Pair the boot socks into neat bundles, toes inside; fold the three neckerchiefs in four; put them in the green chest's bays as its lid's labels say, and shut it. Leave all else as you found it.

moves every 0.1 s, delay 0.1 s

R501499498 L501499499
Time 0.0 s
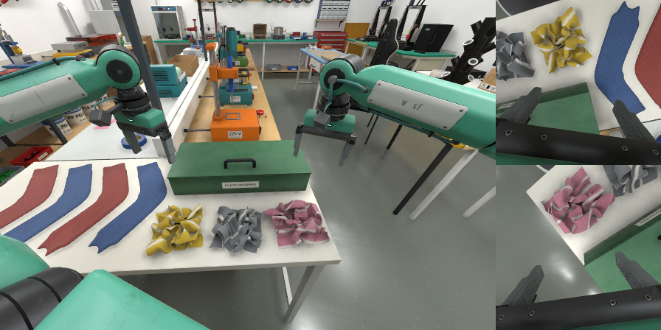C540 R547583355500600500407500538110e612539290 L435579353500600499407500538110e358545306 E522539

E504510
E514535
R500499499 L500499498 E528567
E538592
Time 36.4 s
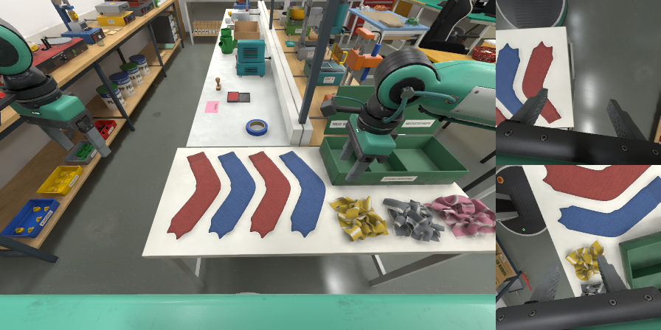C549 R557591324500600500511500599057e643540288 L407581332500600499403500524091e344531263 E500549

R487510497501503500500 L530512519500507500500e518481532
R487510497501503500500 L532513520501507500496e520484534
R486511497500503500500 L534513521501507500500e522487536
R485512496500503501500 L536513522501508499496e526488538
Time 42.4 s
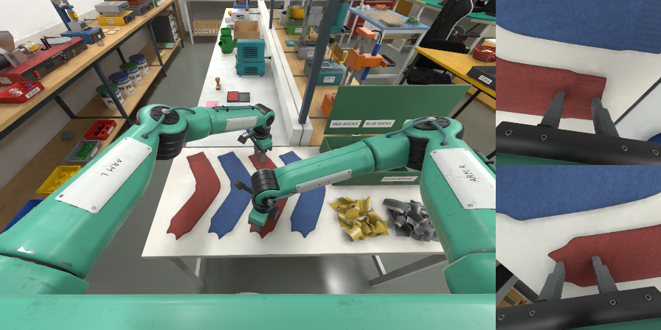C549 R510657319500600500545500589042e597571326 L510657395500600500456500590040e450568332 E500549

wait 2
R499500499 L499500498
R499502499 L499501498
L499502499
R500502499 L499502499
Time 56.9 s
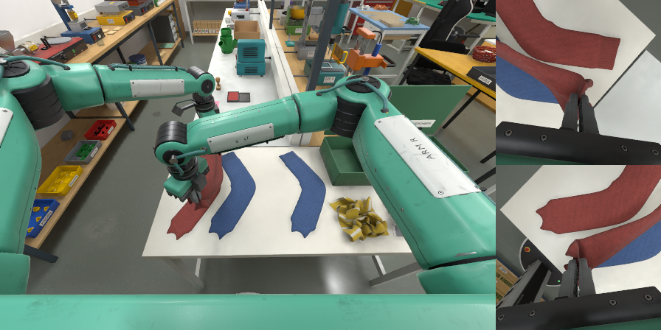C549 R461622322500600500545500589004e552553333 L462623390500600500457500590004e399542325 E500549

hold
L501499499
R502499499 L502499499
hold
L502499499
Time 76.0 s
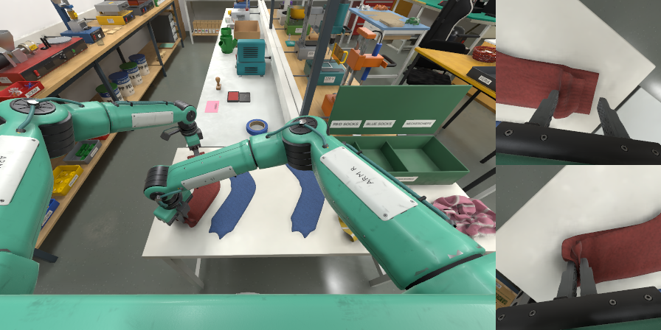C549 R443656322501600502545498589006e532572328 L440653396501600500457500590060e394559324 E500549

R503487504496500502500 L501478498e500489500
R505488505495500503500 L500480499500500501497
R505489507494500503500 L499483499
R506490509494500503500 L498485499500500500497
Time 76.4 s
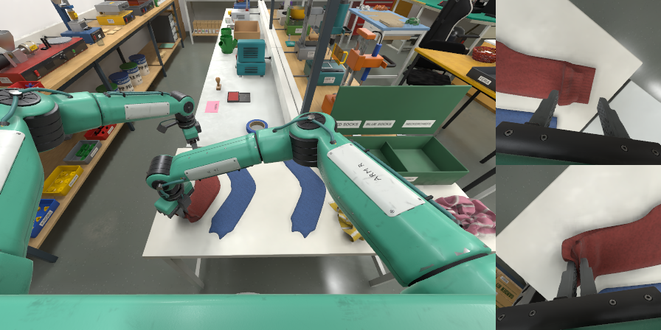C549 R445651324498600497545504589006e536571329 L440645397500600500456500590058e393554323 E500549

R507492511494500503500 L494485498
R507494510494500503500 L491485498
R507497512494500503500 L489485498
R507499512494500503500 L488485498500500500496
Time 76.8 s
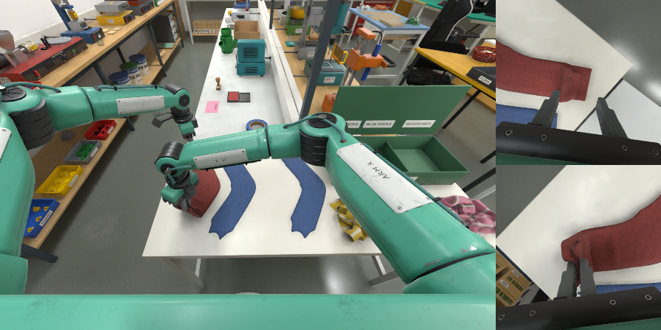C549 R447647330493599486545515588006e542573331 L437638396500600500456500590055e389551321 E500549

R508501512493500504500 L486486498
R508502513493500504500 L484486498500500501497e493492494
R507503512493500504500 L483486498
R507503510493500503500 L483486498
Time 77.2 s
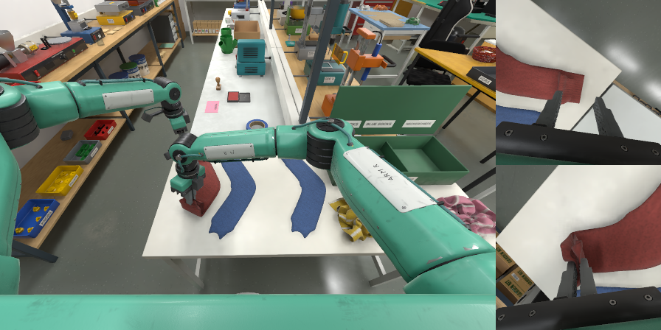C549 R450648336488596477544526586006e547577331 L430632396500600500457500590048e385547318 E500549

R506504508495500503500 L483488498
R505506507496500502500 L484489498500500500496
R505508507496500502500 L485490498
R505509506496500502500 L487491498
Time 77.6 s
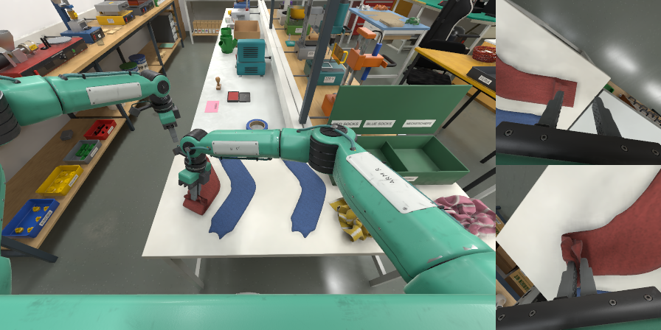C549 R452650339485594470543534584006e548580330 L424627396500600500456500590044e381546316 E500549

R504509506497500502500 L489492498
R503507505497500502500 L490493498500500500496
R503505502496500502500 L493495498
R502503501496500502500 L496496498
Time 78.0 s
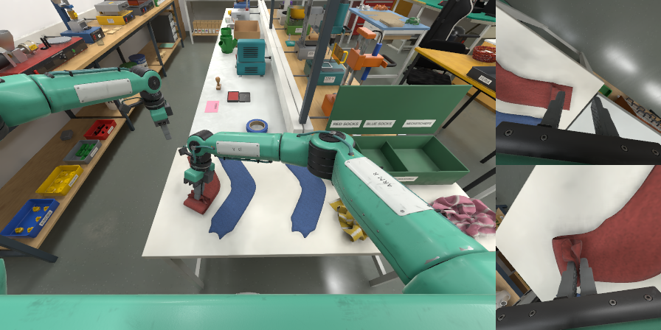C549 R453654342482592464541540582006e549585329 L417624395500600500456500590040e377545313 E500549

hold
R501500499
hold
L501499499
hold
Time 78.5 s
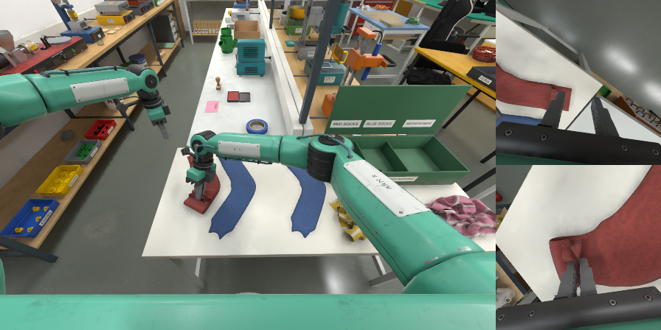C549 R454655343481591462541542581006e549586329 L417624395500600500456500590040e377545313 E500549

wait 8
R501499499500500501510
R501499499500500501505
hold
hold
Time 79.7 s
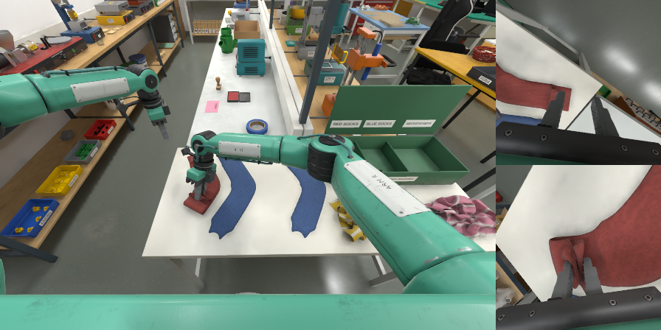C549 R454655343481590462541543581015e549586329 L417624395500600500456500590040e377545313 E500549

R501499498500500500511
hold
hold
hold
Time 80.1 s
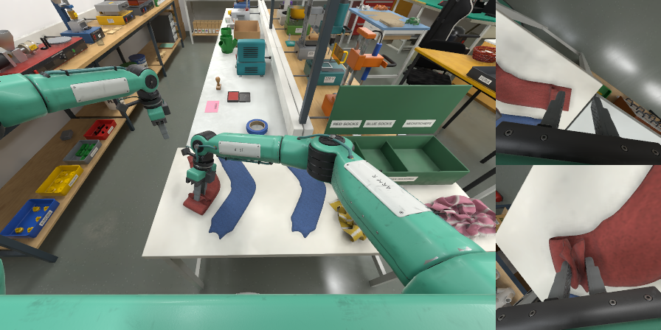C549 R454655342481590462541543581022e549586329 L417624395500600500456500590040e377545313 E500549

R502498501
R503496503
R504494506500500500503
R506492508
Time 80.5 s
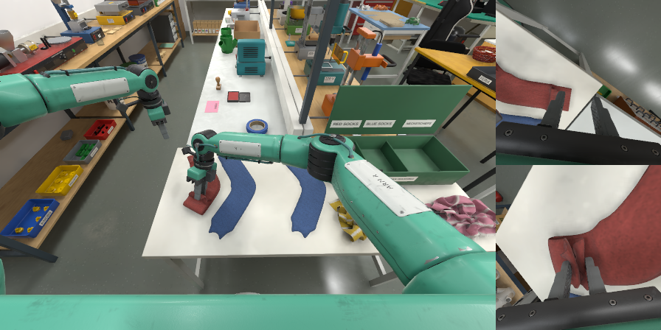C549 R454654344481590462541543581022e549586329 L417624395500600500456500590040e377545313 E500549

R506490508
R505489507
R503487504502500500504
R502485501504500499500
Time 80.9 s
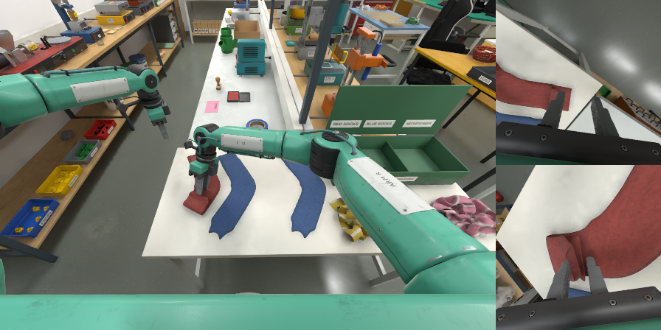C549 R456650347481591463541542581029e550582330 L417624395500600500456500590040e377545313 E500549

R501484499505500498503
R501483498505500497500
R501484498504500497503
R500488498504500498500
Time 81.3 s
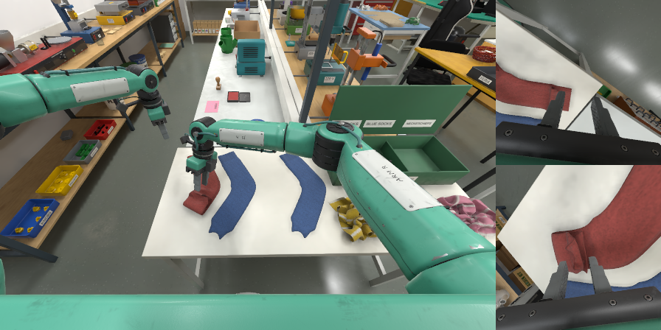C549 R456643347484594469542535584035e551577331 L417624395500600500456500590040e377545313 E500549

R500492496505500498500
R499497494507500497500
R498500492507500497505
R496501489507500496500
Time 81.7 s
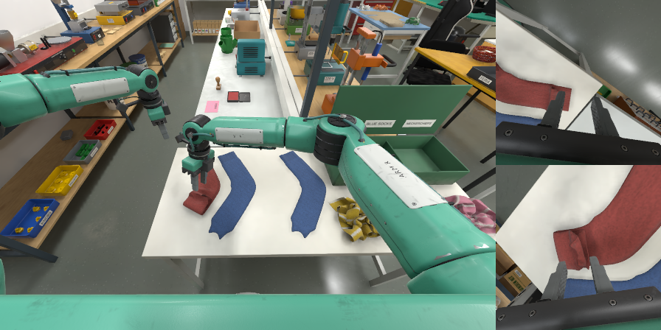C549 R455642345488597478543525586040e550573332 L417624395500600500456500590040e377545313 E500549

R494501486507500496500
R493501484507500497500
R494501483507500497505
R494501483507500497500
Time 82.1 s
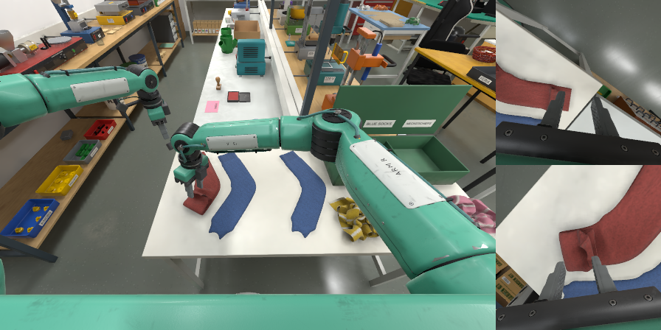C549 R452643339493599488545514588045e546570332 L417624395500600500456500590040e377545313 E500549

R493501484507500497500
R494501487507500496500
R496501489507500496505
R498500493506500497500
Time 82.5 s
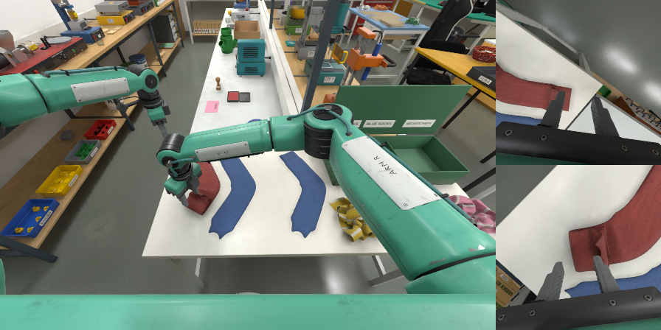C549 R449644334499600499545502589050e541566331 L417624395500600500456500590040e377545313 E500549

R500499496505500498500
hold
hold
hold
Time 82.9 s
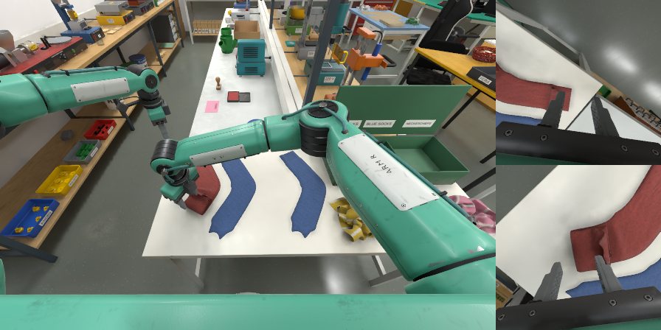C549 R449643333501600503545497589050e539565331 L417624395500600500456500590040e377545313 E500549

R501501499501500499500
R501502499501500499497
R502504499501500499500
R502507499502500499500
R502509499
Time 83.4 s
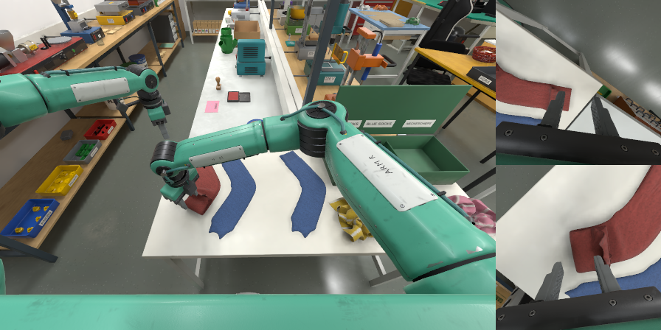C549 R449645333502600504545495589047e538565331 L417624395500600500456500590040e377545313 E500549

R502510499501500499497
R502511499502501499500
R502511499
R503511499502500500500
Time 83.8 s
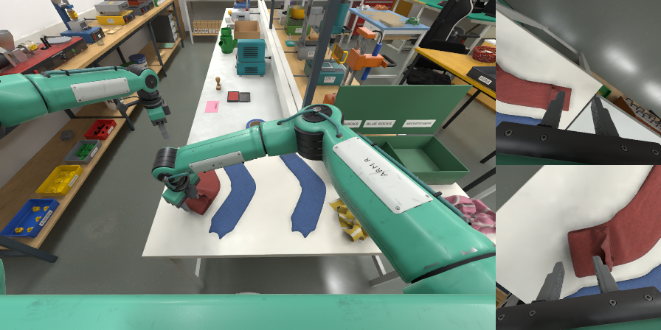C549 R450650333504600507546492589044e537568330 L417624395500600500456500590040e377545313 E500549

R503511499501500499497
R502509499501500499500
R502508500502500499500
R502505500
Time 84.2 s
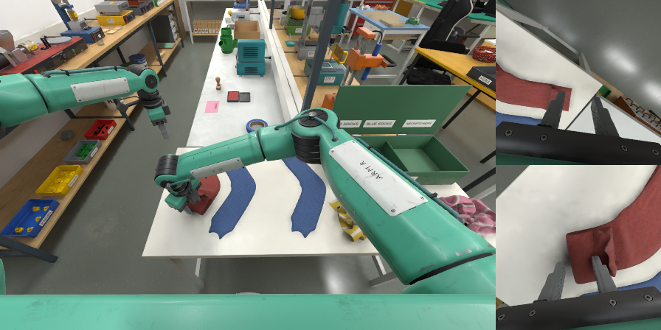C549 R450655333505599509545490589041e536570330 L417624395500600500456500590040e377545313 E500549

R502503499501501499500
hold
R501499499501500500500
hold
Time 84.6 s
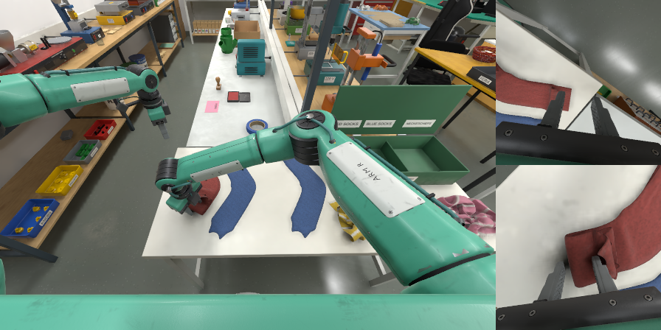C549 R451657333506599510546488588041e535570329 L417624395500600500456500590040e377545313 E500549

R501499499
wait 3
R501500499
R501501499
R501501499
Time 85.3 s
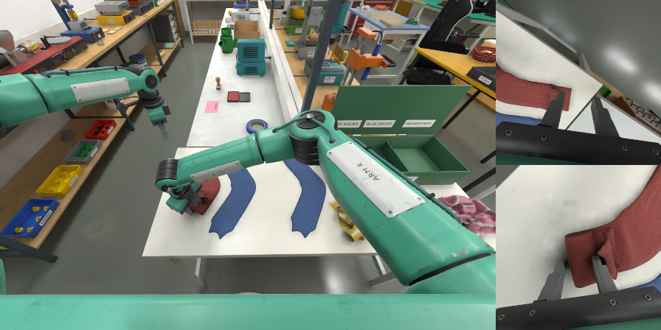C549 R451657334506599511546488588041e535570329 L417624395500600500456500590040e377545313 E500549

R501502499
R501502500
R501502500
R501502499
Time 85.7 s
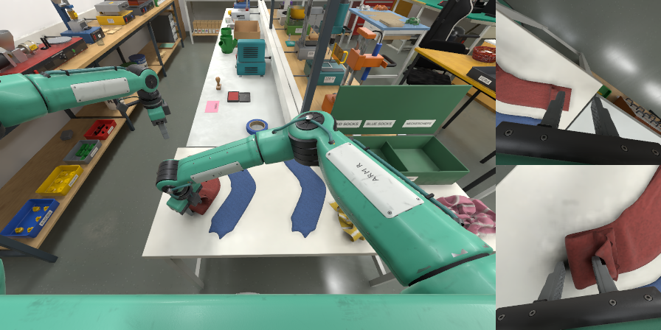C549 R451658334506599511546488588041e535571329 L417624395500600500456500590040e377545313 E500549

R501502499
hold
hold
hold
R502502499
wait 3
R501501500499500500494
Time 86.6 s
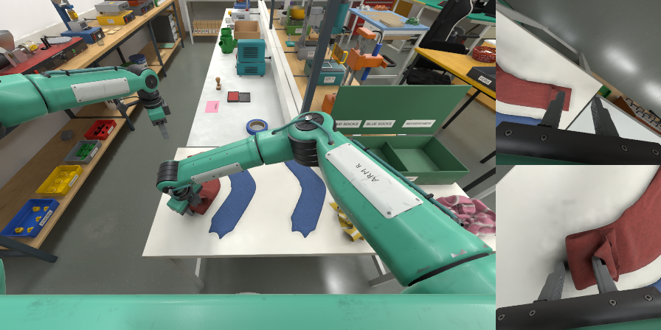C549 R451658334506599511546487588041e535571329 L417624395500600500456500590040e378545313 E500549

R502501501
R502502501500500500495
R502502501
R502502501500500501492
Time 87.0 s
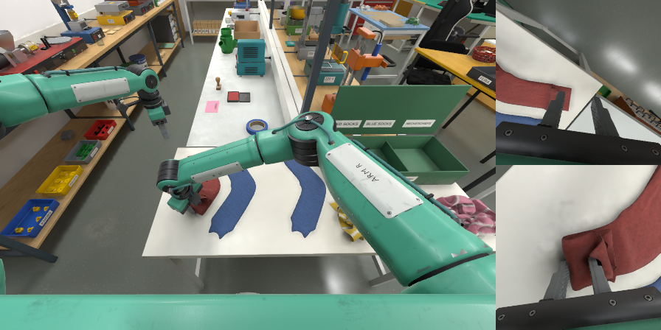C549 R451658335507599511545487588031e535571329 L417624395500600500456500590040e377545313 E500549

R503501502
R503502501499500500496
R503502502
R503501502499500500495
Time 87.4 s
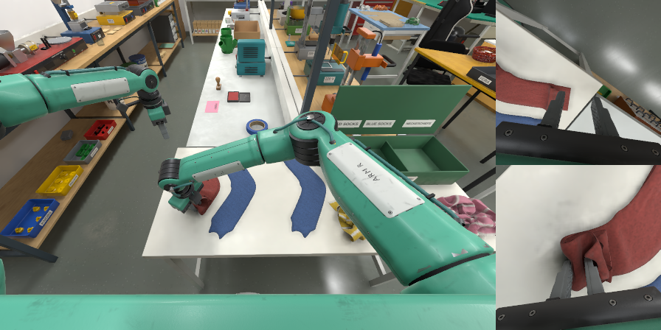C549 R451658336506599511545487588019e535571330 L417624395500600500456500590040e377545313 E500549

R503502503
R503502502500500500495
hold
R502502501500500500497
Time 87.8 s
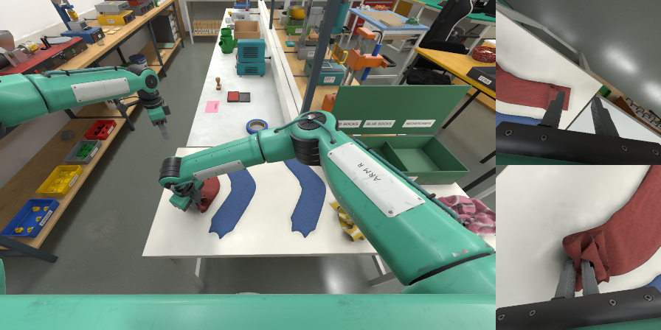C549 R452658337506599511545487588010e536571330 L417624395500600500456500590040e377545313 E500549

hold
hold
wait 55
R501497500498498501500
R502494500497497502500
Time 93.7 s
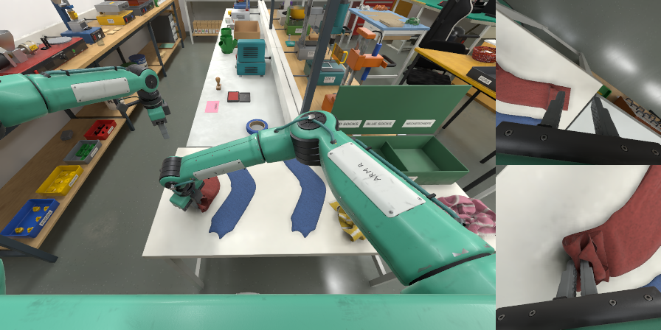C549 R452658337506599511545488588007e536571330 L417624395500600500456500590040e377545313 E500549

R502490501496496502500
R501485502496496502500
R500482503497496502500
R501483503497495502500
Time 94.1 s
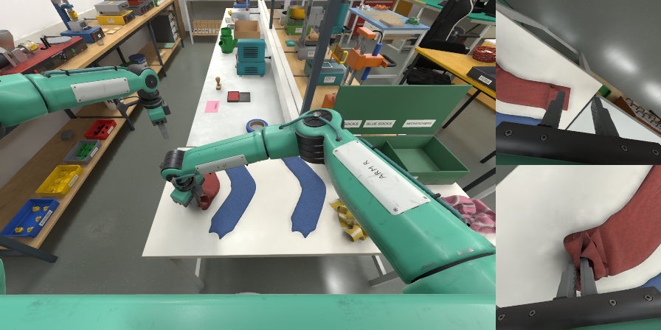C549 R452653338503600505540494591007e540569331 L417624395500600500456500590040e377545313 E500549

R501484505497493502500
R501486507498492501500
R501487509499491501500
R501487510499491501500
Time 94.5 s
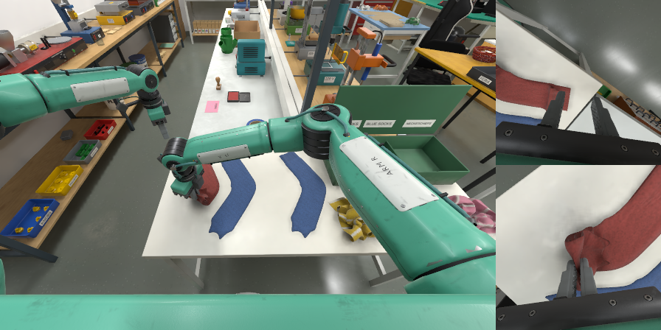C549 R452647341501600502530498595007e542566331 L417624395500600500456500590040e377545313 E500549

R501488511498491501500
R501490512498491500500
R501492512499491500500
R500493512499491500500
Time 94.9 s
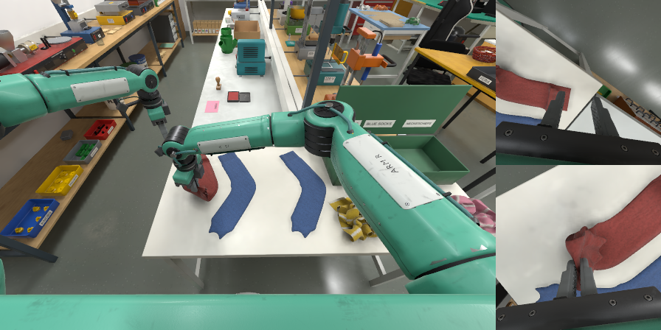C549 R452642346500600499517501599007e542565331 L417624395500600500456500590040e377545313 E500549

R501494513498491501500
R501495513498490501500
R501496514498490500500
R500497514498491500500
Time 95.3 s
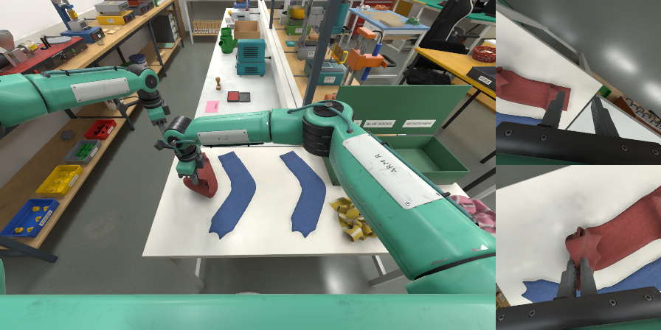C549 R452640352499600497504503600007e541565331 L417624395500600500456500590040e377545313 E500549

R501499514499491500500
R502501515499490500500
R501504516498489500500
R501506516497489500500
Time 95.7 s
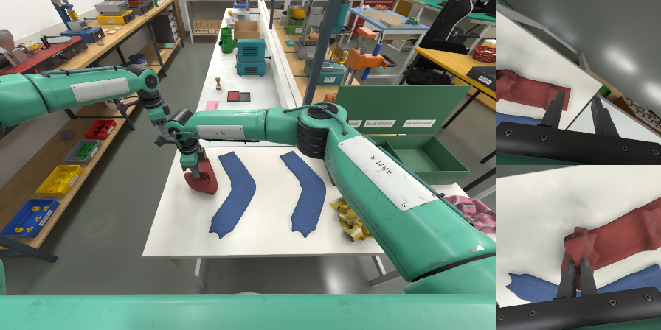C549 R452640358500600494490506599007e538566330 L417624395500600500456500590040e377545313 E500549

R500507515498489500500
R501507513498490500500
R501508511499491499500
R501510510499493499500
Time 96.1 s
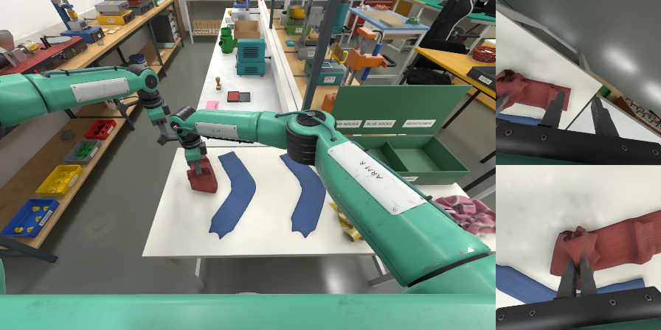C549 R452644366502599490473511596007e531570328 L417624395500600500456500590040e377545313 E500549

R500512508499495500500
R501513508499495500500
R501513507499495500500
R501512505499495499500
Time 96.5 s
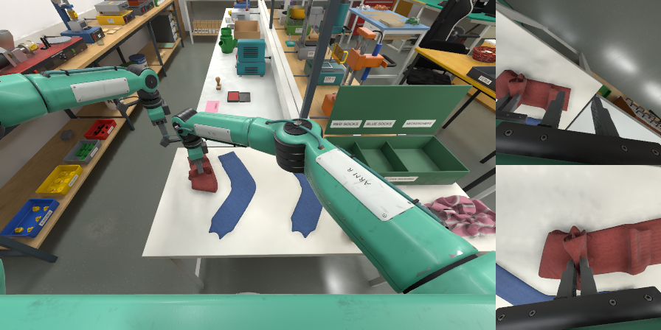C549 R452649370504599488465512593007e526574326 L417624395500600500456500590040e377545313 E500549

R501509503500495499500
R501506501499495500500
hold
R501500499500499500500
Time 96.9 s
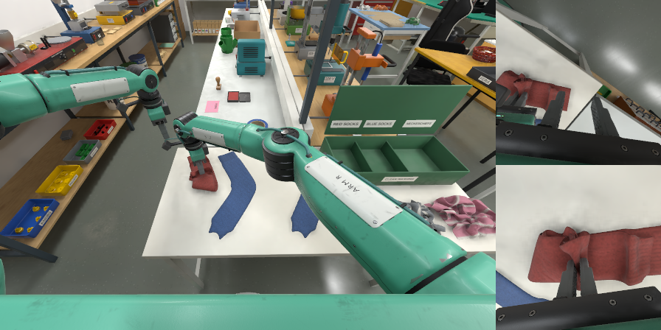C549 R452654372506599487459514590007e520577323 L417624395500600500456500590040e378545313 E500549

hold
hold
R502498498
R502498498500500500504
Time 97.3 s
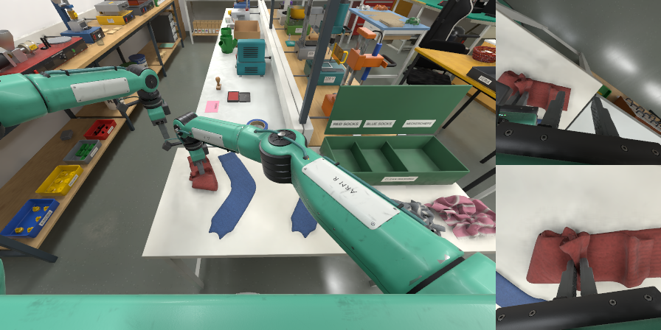C549 R451654372506599487458515590007e519577322 L417624395500600500456500590040e377545313 E500549

hold
R502499498500500500511
hold
R502499498501500500500
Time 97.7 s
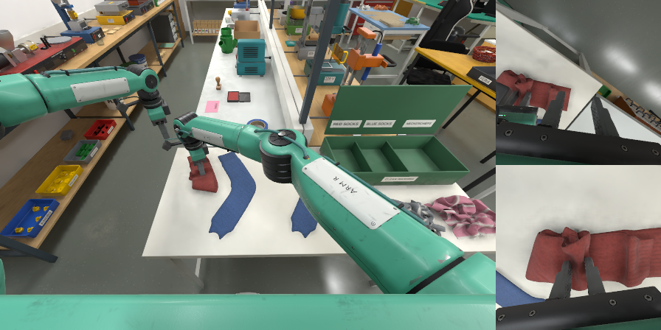C549 R452654372506599486458515590022e519577322 L417624395500600500456500590040e377545313 E500549

R501498499502500501500
R500497501503500501500
R499496503503500502500
R499494504503500502503
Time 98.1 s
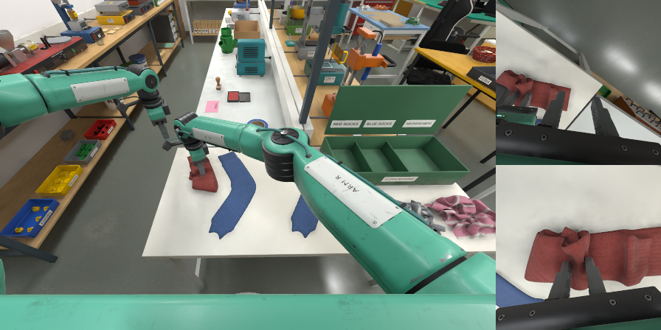C549 R451654373505599489458512590022e521576323 L417624395500600500456500590040e377545313 E500549

R499493504503500501500
R499493503503499501500
R499492502503499501500
R500490502503500501504
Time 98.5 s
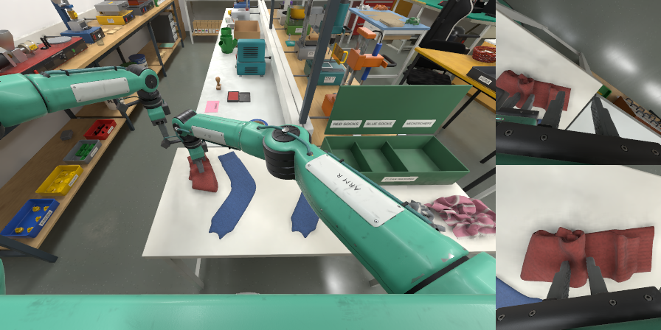C549 R450652375504600493457508590025e521575323 L417624395500600500456500590040e377545313 E500549

R501487500503501501500
R502483498502502502503
R502478497502502502500
R503476497502503501503
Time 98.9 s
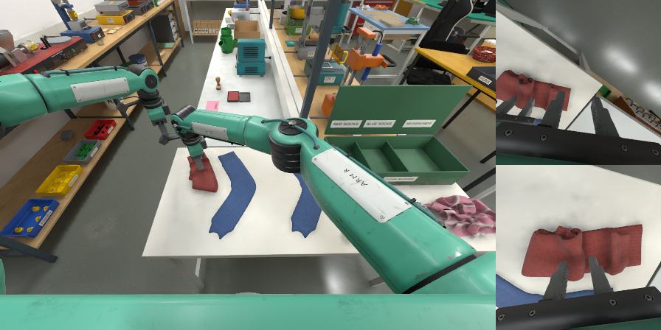C549 R450646376502600497458503591032e525571326 L417624395500600500456500590040e378545313 E500549

R502477495502503501500
R503480495502502501500
R506484493501503500500
R510486492500504500503
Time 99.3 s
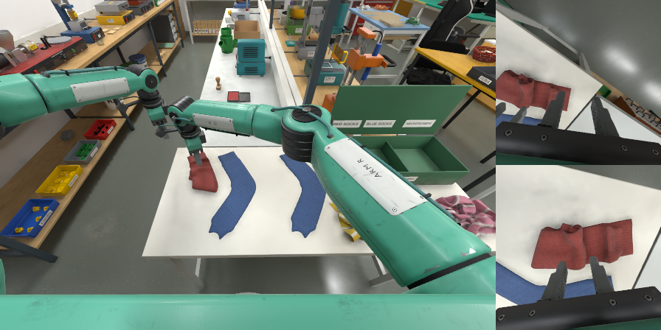C549 R451636374500600500462500592035e532564329 L417624395500600500456500590040e377545313 E500549

R515489489500505500500
R521489486500505500500
R526489484500504500500 L503499499
R530489482500504500503 L505501499
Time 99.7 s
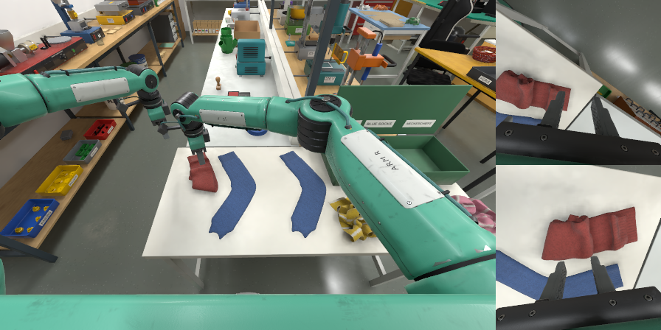C549 R456632370500600501468499595038e540561331 L417624395500600500456500590040e377545313 E500549

R534490480500505500500 L508503499
R536491478499505500500 L510504499
R539491477499504500500 L513506499
R541491476500504500500 L515508499
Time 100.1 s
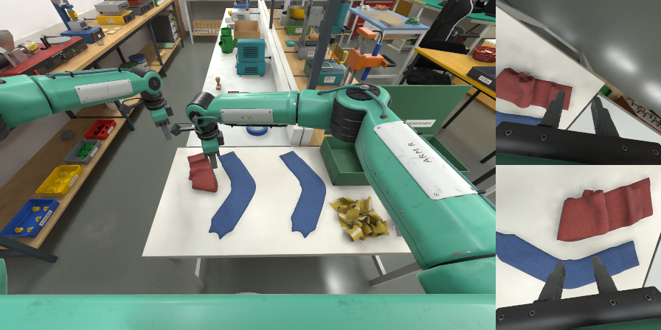C549 R470628362500600501475499597041e558557333 L419625395500600500456500590040e379546314 E500549

R542492476500505500500 L516509500
R542493476499505500504 L517509500
R542493476499505500500 L518510500
R541493476499505499500e540490491 L518510500
